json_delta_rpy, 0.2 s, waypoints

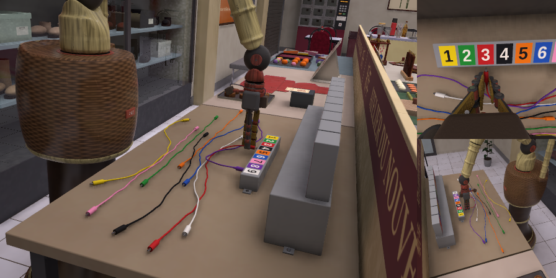R 594 87 40, 0 0 -100, 1 -100 0, 10. Base. Camera 839 -1136 486, -28 90 -34, 94 32 7

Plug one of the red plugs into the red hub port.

{"arm": {"position": {"x": 13.8, "y": -0.4, "z": 0.5}, "rotation": {"roll": 0.1, "pitch": -0.2, "yaw": 0.2}, "grip": 0.00}, "base": {"forward": 0.3, "left": -0.7, "turn_left": 0.0}}
